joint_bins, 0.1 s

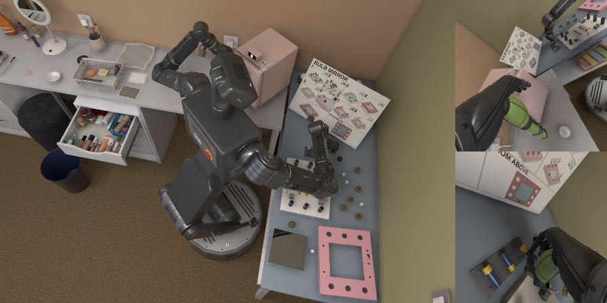R joints 50 30 -71 91 23 -93 73, 507 -192 38, -19 -20 -96, 92 -38 -10, 2, tips 18 35 106, 18 59 108, 7 44 66, -10 42 59, -22 41 53. L joints -16 57 57 138 101 -101 -7, 260 343 309, -1 0 -100, -78 63 0, 96, tips 15 12 123, 21 -106 124, 4 -106 125, -13 -107 122, -28 -104 102. Torso joints 444. Base. Camera -333 -567 1441, 27 41 -87, 83 -56 0

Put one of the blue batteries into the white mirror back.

128 138 126 141 128 142 112 0 128 128 128 128 128 128 128 128 128 128 128 128 128 128 128 128 128 128 128 128 128 128 255 128 128 128 128 128 128 128 128 128 128 128 128 128 128 128 128 128 128 128
